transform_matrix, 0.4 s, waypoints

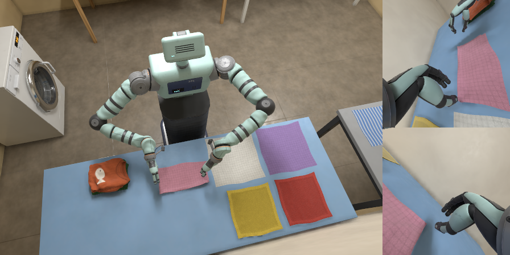R 520 -247 891, 56 0 -83, 83 0 56, 26, tips 13 20 104, 18 58 105, 3 59 105. L 536 25 922, 4 3 -100, -58 82 0, 29, tips 13 -19 104, 18 -61 105, 4 -61 105. Base. Camera 832 -131 2147, -42 10 -90, 22 98 0
right matrix: -0.004 0.831 0.557 0.520 1.000 0.002 0.003 -0.247 0.001 0.557 -0.831 0.891; gripper: 0.026; thumb: 0.013 0.020 0.104; index: 0.018 0.058 0.105; middle: 0.003 0.059 0.105
left matrix: -0.816 -0.577 0.039 0.536 -0.576 0.817 0.030 0.025 -0.049 0.002 -0.999 0.922; gripper: 0.029; thumb: 0.013 -0.019 0.104; index: 0.018 -0.061 0.105; middle: 0.004 -0.061 0.105
base: 0.000 0.000 0.000

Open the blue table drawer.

right matrix: -0.004 0.832 0.555 0.520 1.000 0.004 0.002 -0.245 -0.001 0.555 -0.832 0.892; index: 0.018 0.059 0.106
left matrix: -0.816 -0.578 0.038 0.537 -0.577 0.816 0.027 0.027 -0.046 0.000 -0.999 0.922
base: -0.027 -0.024 0.000
